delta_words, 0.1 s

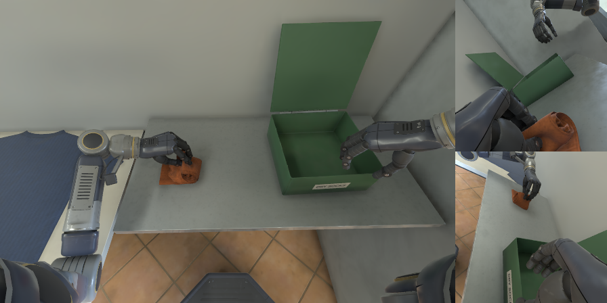R 296 363 240, 0 100 0, -88 0 48, 46, tips 15 17 125, 21 77 125, 4 77 125, -12 78 122, -27 80 110. L -124 490 349, 57 81 10, -80 58 -16, 6, tips 13 -30 124, 21 -52 126, 2 -50 127, -13 -48 123, -28 -49 109. Base. Head 0 52. Camera 544, 0 78 62, 100 0 0

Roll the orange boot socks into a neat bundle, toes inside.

R right 0 open 1t500499500i500500500m500500500r500500500l500500500 L left 7 down 5 tipnear 2 ccw 4 tipleft 8 close 6t505466485i498523489m503513493r500502499l500500500 B500500500
